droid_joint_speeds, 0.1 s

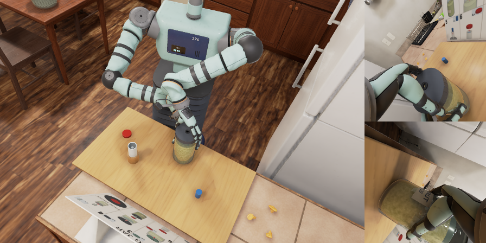R joints 62 22 -75 104 12 -64 18, 483 108 1005, 91 0 -41, 0 100 0, 81, tips 12 -10 103, 18 89 104, 4 88 106. L joints 121 34 -113 96 127 -104 172, 489 106 1094, 2 2 -100, -47 -88 -3, 81, tips 15 9 103, 18 -92 102, 3 -90 104. Torso joints 319. Base. Camera 1126 164 1930, -63 -8 -77, -24 97 10

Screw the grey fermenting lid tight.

[0.00, 0.00, 0.00, 0.01, 0.00, -0.01, 0.00, 0.12, 0.000, 0.000, 0.000, 0.000, 0.000, 0.000, 0.000, 0.000, 0.000, 0.01, 0.00, 0.00, 0.01, 0.00, 0.00, 0.01, 0.11, -0.007, -0.017, 0.001, 0.000, 0.000, 0.000, 0.000, 0.000, 0.000, 0.000, 0.000, 0.000, 0.00]
